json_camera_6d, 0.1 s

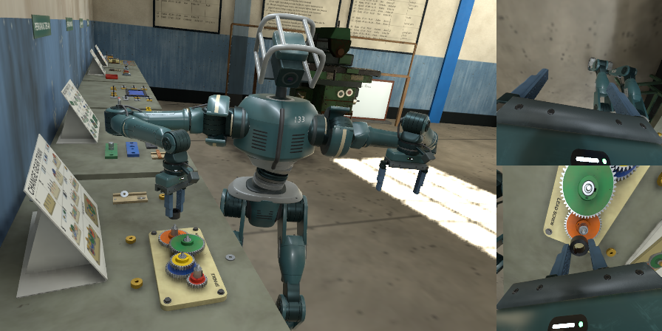R -215 130 1033, -10 94 34, -53 24 -81, 33. L 468 71 1107, -10 93 35, -99 -9 -5, 110. Base. Camera 607, 10 -93 -34
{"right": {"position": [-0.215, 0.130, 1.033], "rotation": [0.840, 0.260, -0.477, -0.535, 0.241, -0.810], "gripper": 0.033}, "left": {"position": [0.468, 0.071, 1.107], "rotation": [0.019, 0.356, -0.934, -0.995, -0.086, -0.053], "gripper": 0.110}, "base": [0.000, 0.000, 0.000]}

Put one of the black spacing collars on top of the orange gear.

{"right": {"position": [-0.216, 0.131, 1.032], "rotation": [0.840, 0.260, -0.476, -0.534, 0.241, -0.810], "gripper": 0.021}, "left": {"position": [0.467, 0.071, 1.107], "rotation": [0.019, 0.356, -0.934, -0.995, -0.087, -0.053], "gripper": 0.110}, "base": [0.000, 0.000, 0.000]}
